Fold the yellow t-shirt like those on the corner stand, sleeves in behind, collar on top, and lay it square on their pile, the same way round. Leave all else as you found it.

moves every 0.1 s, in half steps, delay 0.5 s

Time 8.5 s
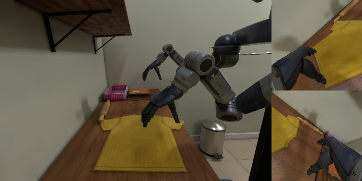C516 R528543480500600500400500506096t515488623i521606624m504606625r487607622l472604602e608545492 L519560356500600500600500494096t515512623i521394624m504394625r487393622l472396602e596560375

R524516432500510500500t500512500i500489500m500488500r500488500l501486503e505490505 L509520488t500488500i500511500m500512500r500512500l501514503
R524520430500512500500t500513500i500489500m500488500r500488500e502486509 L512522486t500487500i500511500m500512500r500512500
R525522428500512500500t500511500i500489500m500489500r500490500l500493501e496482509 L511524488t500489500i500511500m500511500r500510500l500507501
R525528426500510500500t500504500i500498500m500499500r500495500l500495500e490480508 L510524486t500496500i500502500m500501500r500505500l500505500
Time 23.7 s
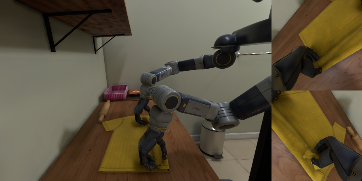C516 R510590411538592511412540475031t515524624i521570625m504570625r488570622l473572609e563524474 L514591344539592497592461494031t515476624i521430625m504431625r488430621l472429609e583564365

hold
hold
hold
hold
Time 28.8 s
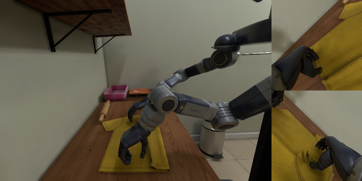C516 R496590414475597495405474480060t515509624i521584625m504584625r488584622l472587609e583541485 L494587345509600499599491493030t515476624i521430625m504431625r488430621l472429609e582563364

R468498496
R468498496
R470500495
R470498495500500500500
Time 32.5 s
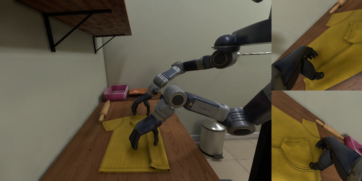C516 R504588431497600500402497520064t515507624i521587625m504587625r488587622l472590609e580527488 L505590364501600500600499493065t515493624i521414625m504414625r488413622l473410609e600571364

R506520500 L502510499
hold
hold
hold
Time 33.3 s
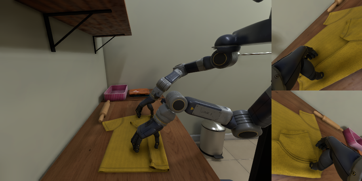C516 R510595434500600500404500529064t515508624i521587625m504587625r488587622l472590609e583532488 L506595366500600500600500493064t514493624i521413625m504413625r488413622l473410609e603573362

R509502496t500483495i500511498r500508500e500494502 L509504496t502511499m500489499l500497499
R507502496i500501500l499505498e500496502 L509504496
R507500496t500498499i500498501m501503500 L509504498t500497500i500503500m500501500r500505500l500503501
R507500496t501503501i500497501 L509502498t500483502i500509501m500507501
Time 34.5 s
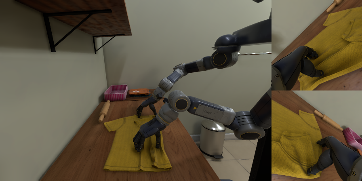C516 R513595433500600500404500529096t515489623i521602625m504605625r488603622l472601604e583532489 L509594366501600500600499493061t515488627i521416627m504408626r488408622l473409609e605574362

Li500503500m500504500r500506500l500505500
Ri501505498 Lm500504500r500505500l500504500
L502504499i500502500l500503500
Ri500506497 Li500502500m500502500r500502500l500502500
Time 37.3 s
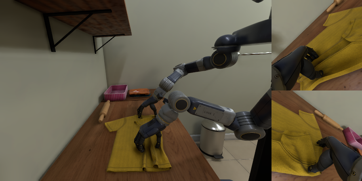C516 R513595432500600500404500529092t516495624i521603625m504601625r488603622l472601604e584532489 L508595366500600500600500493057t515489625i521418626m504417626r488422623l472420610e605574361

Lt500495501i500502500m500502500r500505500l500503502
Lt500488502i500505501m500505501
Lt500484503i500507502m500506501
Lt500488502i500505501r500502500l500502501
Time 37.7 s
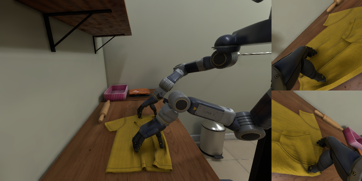C516 R513595432500600500404500529092t515495624i521602625m504602625r488603622l472601604e584532489 L508595366500600500600500493092t515507624i521401625m504399625r488401622l472403606e605574361

Lt500495501i500502500
Lt500501499i500498499m500499500
Lt500503499r500501500
Lt500503499l500501500
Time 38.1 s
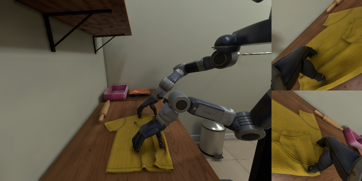C516 R513595432500600500404500529093t516495624i521602625m504602625r488603622l472601604e584532489 L508595366500600500600500493086t515503625i521404626m504400625r488405622l472404607e605574361

Lr500501500
Lt500502500r500501500
hold
Lt500502500i500499500
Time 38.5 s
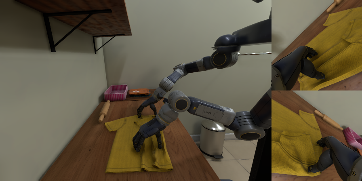C516 R513595432500600500404500529093t516495624i521602625m504602625r488603622l472601604e584532489 L508595366500600500600500493079t515499626i521407626m504403626r488406622l472405607e605574361

Rt499501500
hold
hold
Rt500501500
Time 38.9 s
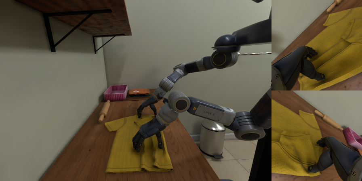C516 R513595432500600500404500529093t516495624i521602625m504602625r488603622l472601604e584532489 L508595366500600500600500493082t515501625i521406626m504402625r488407622l472406607e605574361

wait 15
Ri500499500
Ri500498500
hold
Rt501501500i500497501
Ri500497501
Ri500496501
Ri500495501
hold
Ri499496501
Ri499496501
hold
Ri500496501
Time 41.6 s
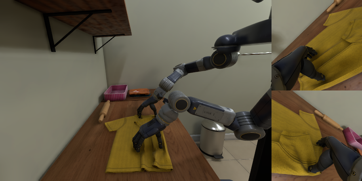C516 R513595432500600500404500529090t516495624i521599626m504602625r488603622l472601604e584532489 L508595366500600500600500493084t515502625i521405626m504402625r488408622l472406607e605574361

hold
R502502499
hold
Rt499500500i500498500
Ri500499500
hold
R502496499 L502496499
R502488499 L502488499
R500480498 L500482498t500501500
R500476498t500497500i501505499 L500478498t500503499i500496500m500499500r500493500l500494498
R500476498t500496501i501507499 L500478498
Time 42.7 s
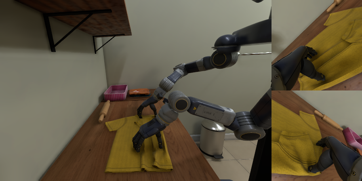C516 R513595433500600500404500529088t516495624i520595627m504602625r488603622l472601604e584532489 L508595366500600500600500493084t515502625i521405626m504402625r488408622l472406607e605574361

R500478498i500507499 L500478498r500494500
R500484498 L500484498
hold
hold
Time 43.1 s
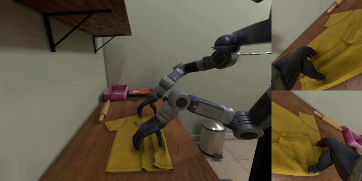C516 R513592433500600500404500529088t515495624i520594627m504602625r488603622l472601604e584531489 L508592366500600500600500493085t515503625i521404626m504402625r488407622l472406607e605573362

R499492498500496500500t500502500m500497500e498488501 L499496498t501498500m500501500r500501500
R493486496500490500500t500511500i500493499m500489500r500491500l500494503 L495490497t501490500i500509500m500510500r500509500l501507503
R481486495500486500500t500512500i500492499m500487500r500489500l500493504 L488488491t500488500i500511500m500512500r500511500l501508504
R465486491500482500500t500511500i500491499m500487500r500490499l501492504 L481492485t500488500i500509499m500512500r500511500l500508503
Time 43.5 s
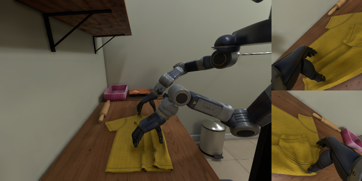C516 R513589433500600500404500529095t515491624i521601626m504602625r488603622l472601604e583529490 L508588366500600500600500493089t514505624i521400626m504401625r488400622l472401605e603572364

R450488485500478500500t500512500i500489500m500488501r500489499l501489503 L472492479500498500500t500488500i500509499m500512500r500511500l500511502
R441488481500478500500t500513500i500487500m500488500r500488500l500488502e467484483 L466492473t500488500i500510500m500512500r500511500l500511500
R433488479500478502500t500512500i500488500m500488500r500488500l500487501e460480478 L458492469t500489500i500512500m500512500r500512500
R427490477500478502500t500510500i500488500m500488500r500488500l500489500 L455494468t500491500i500512500m500506500r500512500l499504498
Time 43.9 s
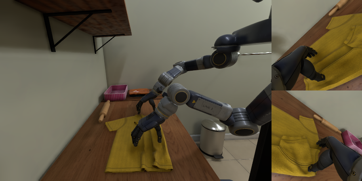C516 R512587432500600500403500524082t515499625i521596626m504595625r488597622l472598606e583527490 L507587365500600500600500493077t515499625i521407626m504407626r488406622l472404607e602571364

R427492477500478502500t500509500i500490500m500495500r500489500l500491500 L455494468t500498500i500505500m500506500r500505500l499507499
R429494478500478502500t500502500i500495500m500496500r500495500l500497500 L456496468500498500500t500497500i500505500r500504500l500505500e456476503
R437496480500480500500t500503500i500497500r500497500l500497500 L460496471t500500499i500501500m500501500l500504500
R445498480500480500500t500502500i500498500 L465498475t501491498i500506499m500502499
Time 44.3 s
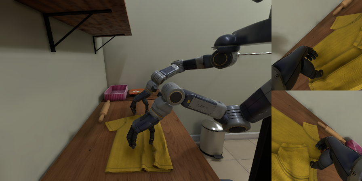C516 R500584429501600500400501509051t515514625i521581625m504579625r488583622l473583610e578524488 L500586361500600500600500494048t515484624i521419626m504423626r488420622l473420611e596568366

R450502479501480502500t501511498i500493499m500496499 L469502478t500498500i500502500m500501500l500501500
R454506480501482502500t500501500i501500500m501500500 L470504480t500494499i500504499m500503499
R455508480500484502500m500501500e469506461 L471506482t499502501i500499500m499500500
R457510481500484502500 L473508485m500499500
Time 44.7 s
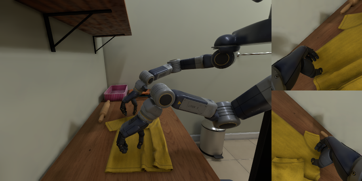C516 R484583425501600500400501492034t515522625i521571625m504570625r488571621l473574610e569522481 L490585354501600500600499495034t515478625i521429626m504430626r488429622l472427609e586564367

R461512482500484502500i500501500 L475510485
R463514482500486500500 L477512486
R467514483500486500500 L481512487
R471512484501488502500 L482510489
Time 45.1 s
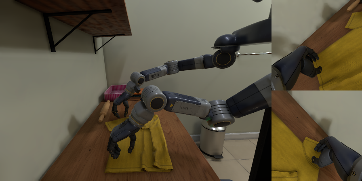C516 R472584420501600500403501478026t516527624i521568625m504568625r488570621l473572610e562523473 L482585349501600500600499495026t515473623i521433625m504432625r488430622l472428609e578561365

R474510487501490502500 L484508490
R480510489500490500500 L487508493
R489506493 L493506494
hold
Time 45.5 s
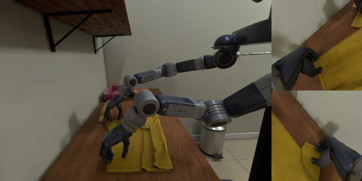C516 R463588417501600500406501467030t515524625i521569625m504569625r488570621l473572610e556526464 L476588347501600500600499495030t515475624i521431625m504431625r488430622l472428609e574559363

L502498499
hold
hold
hold
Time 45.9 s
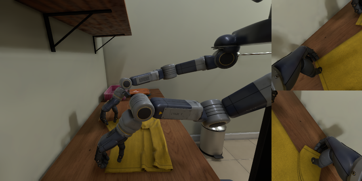C516 R458590414501600500408500460030t515524625i521569625m504569625r488570621l473572610e553528456 L473590345500600500600500495030t515475624i521431625m504431625r488430622l472428609e571558361

R502502499 L502504500
R502506499 L502508500
R504510499 L502510500
R504512499 L502512500
R504514499 L502514500
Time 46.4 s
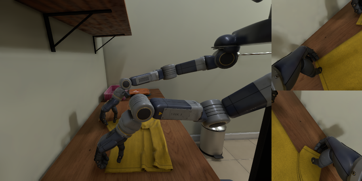C516 R457590414500600500409500459030t515524625i521569625m504569625r488570621l473572610e552529455 L473590345500600500600500495030t515475624i521431625m504431625r488430622l472428609e571558361

R504514499 L502514500
R504510499 L502512500
R504506499 L502508500
R504504499 L502504499
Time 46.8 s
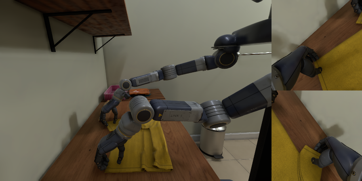C516 R457592414500600500409500459030t515524625i521569625m504569625r488570621l473572610e552529455 L473592345500600500600500495030t515475624i521431625m504431625r488430622l472428609e571559361

hold
Lt501500500
hold
Rt500504500i500496500m500496500r500496500l500496500 Lt501496500i500503500m500504500r500505500l500504500
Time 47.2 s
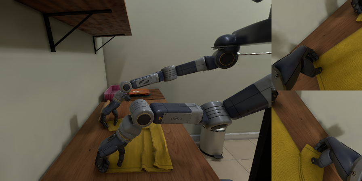C516 R458595414500600500409500459030t515524625i521569625m504569625r488570621l473572610e553531454 L473595345500600500600500495030t515476624i521431625m504431625r488430622l472428609e572560360

Rt500505500i500495500r500495500l500495500 Li500504500r500506500l500505500
Rt500505500i500495500m500496500r500495500l500495500 Lt500495500m500505500r500506500l500505500
Rt500505500i500495500m500496500r500495500l500494500 Lt500495500i500504500m500505500r500506500l500505500
Rt500505500i500495500m500496501r500495500l500494500 Li500504500m500505500r500506500l500505500
Rt500505500i500495500m500496501r500495500l500494500 Lt500495500i500504500m500505500r500506500l500505500
Rt500506500i500495500m500495500r500495500l500494500 Lt500495500i500504500m500505500r500506499l500505500
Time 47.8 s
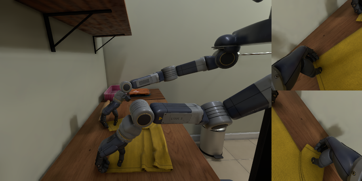C516 R458595414500600500409500459028t515525625i521569625m504569625r488569621l472571610e553531454 L473595345500600500600500495029t515475624i521431625m504431625r488431622l472429609e572560360

Rt500506500i500495500m500495500r500495500l500494500 Lt500495500i500504500m500505500r500506499l500505500
Rt500506500i500495500m500495500r500495500l500494500 Lt501494500i500504500m500505500r500506500l501505500
Rt500507499i500494500m500495500r500495500l500494499 Lt501494500i500504500m500505500l501505500
Rt500507499i500494500m500495500r500495500l500494499 Lt500494500i500504500m500505500r500505500l500505500
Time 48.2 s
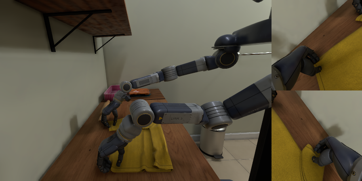C516 R458595414500600500409500459017t515530625i521562625m504563625r488562622l472563610e553531454 L473595345500600500600500495018t515471624i521437625m504438625r488440622l472436609e572560360

Rt501508499i500493499m500495500r500495500l501495500 Lt500493499i500504500m500505500r500505500l500505500
Ri500493498m500495500r500495500 Lt500493499i500505500m500505500l500505500
Rt501503499m500494500r500495500 L502506499t500493499i500505500m500506499l500504500
Rt501511496i499493497m500497498 Lt500497499i500506499m500505499
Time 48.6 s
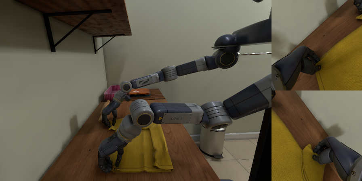C516 R458595414500600500409500459006t515535625i521556626m504557625r488556622l472556610e553531454 L473595345500600500600500495008t515466625i521442625m504444625r488447622l472442609e572560360

Rt503527489i497485494m501494496 Li500507499m500501499
Rt505540480i497479490m501490494 Lt502480493i499509496m500505497
Rt507544476i498475488m501488494 Lt504465485i498515493m501509495
Lt506455475i498521488m501513493
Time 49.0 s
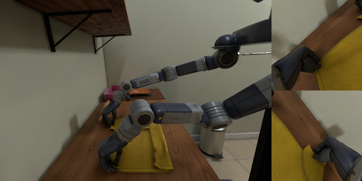C516 R458595414500600500409500459000t514538626i522552626m504552626r488550622l472549609e553531454 L473595345500600500600500495001t515463625i521446626m504449626r488453622l472448609e572560360

Ri498475487
hold
Li499523489
hold
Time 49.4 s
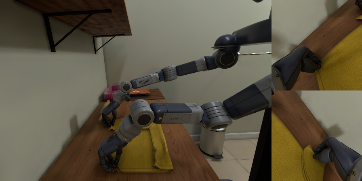C516 R458595414500600500409500459000t513538625i519552626m504551625r488547622l473549609e553531454 L472595345500600500600500495000t515464626i521449626m504450626r488453622l472451609e572560360

hold
hold
hold
hold
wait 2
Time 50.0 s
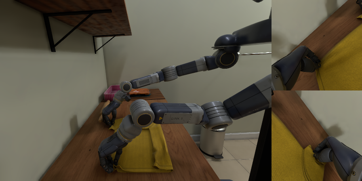C516 R458595414500600500409500459000t514543624i522551626m501550625r488546622l473549609e553531454 L473595345500600500600500495000t515461625i521448626m506449626r488453622l472451609e572560360

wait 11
R502500500500504502500 L502504499500500502500
R504494501499506504500 L504500499e505498505
R506486500499508504500 L504496499501500504500
R508482500499510506500e503486519 L504494499500500506500
R513478499499510506500i496474487 L507492498500500506500
R517478498499510506500 L508488500500500506500
R521478497496512507500 L508488500500500506500
R523478498496512507500 L509490498500500506500
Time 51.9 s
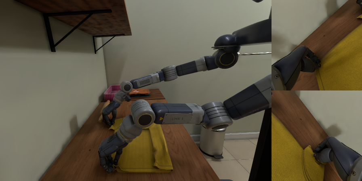C516 R458595414499600499408499461000t514544624i522552626m501550625r488546622l473549609e553531455 L473595345499600500600501495000t515461625i521448626m506449626r488453622l472451609e572560361

R528478497498514508500 L511490497500500508500
R532480496499514506500 L513488499500500508500
R538482497499514506500e516488527 L513490499502500509500
R542482498498514508500e516488527 L513492497502500509500
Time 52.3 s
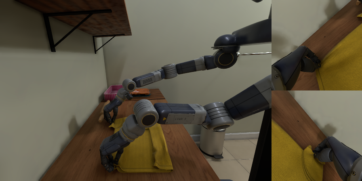C516 R460591414495600499405495468000t514545624i522552626m501551626r488546622l473549609e555528461 L473593345494600500600506495000t515461625i521448626m506449626r488453622l472451609e575561361

R544484497500516508500e517498523 L515492498500500508500
R547488495500516508500 L517494498500500508500
R551492494498516508500 L519494499502500509500
R553492495498516508500 L519496497502500509500
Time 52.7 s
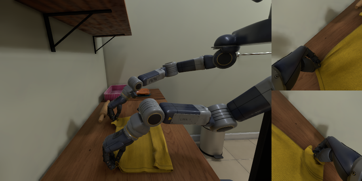C516 R465586414489599498403489478000t514545624i522552626m501551626r488546622l473549609e559526468 L475591345489599500599511495000t515461625i521448626m506449626r488453622l472451609e578564361

R553494495500516508500 L517496498500500508500
R551498494500516508500e516518510 L517498498500500508500
R549504494500516508500 L517500498500500508500
R549506496502514509500 L517500498500500508500
